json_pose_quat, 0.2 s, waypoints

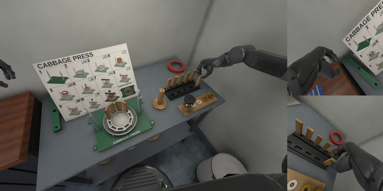R 551 -436 109, 0 0 -100, 96 28 0, 15, tips 15 32 124, 24 62 126, 7 61 126, -10 40 66, -21 39 60. L 491 447 257, 0 0 -100, -100 -7 0, 29, tips 15 -25 124, 23 -69 125, 6 -69 125, -10 -40 66, -21 -39 60. Base. Head -9 49. Camera 89 -12 574, 61 -10 -78, -16 -99 1
{"right": {"position": [0.551, -0.436, 0.109], "rotation": [0.003, 0.599, 0.800, 0.000], "gripper": 0.015, "thumb": [0.015, 0.032, 0.124], "index": [0.024, 0.062, 0.126], "middle": [0.007, 0.061, 0.126], "ring": [-0.010, 0.040, 0.066], "little": [-0.021, 0.039, 0.060]}, "left": {"position": [0.491, 0.447, 0.257], "rotation": [0.001, -0.732, 0.681, 0.001], "gripper": 0.029, "thumb": [0.015, -0.025, 0.124], "index": [0.023, -0.069, 0.125], "middle": [0.006, -0.069, 0.125], "ring": [-0.010, -0.040, 0.066], "little": [-0.021, -0.039, 0.060]}, "base": [0.000, 0.000, 0.000], "head": [-0.159, 0.855]}

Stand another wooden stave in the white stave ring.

{"right": {"position": [0.552, -0.435, 0.107], "rotation": [-0.001, 0.602, 0.798, 0.003], "gripper": 0.005, "thumb": [0.015, 0.037, 0.124], "index": [0.024, 0.055, 0.126], "middle": [0.007, 0.055, 0.126], "little": [-0.021, 0.039, 0.059]}, "left": {"position": [0.491, 0.448, 0.257], "little": [-0.021, -0.039, 0.059]}}
